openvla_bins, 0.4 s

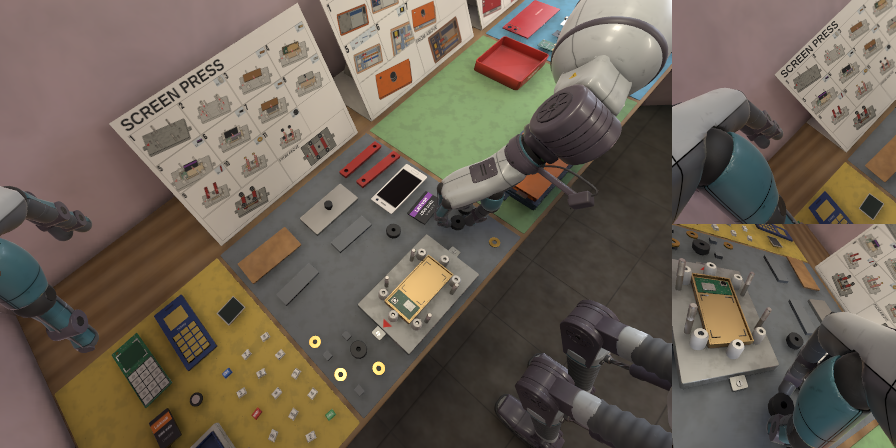R 239 -8 675, 11 47 88, -99 5 10, 12, tips 21 35 153, 23 80 155, 9 54 81. L -280 55 372, 10 47 88, 43 77 -47, 119, tips 21 14 152, 30 -130 154, 6 -130 154. Camera 648, -10 -47 -88

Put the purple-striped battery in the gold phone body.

145 144 129 128 126 126 0 128 128 128 128 128 128 128 129 127 128 128 128 128 128 128 255 128 128 128 128 128 128 128 128 128
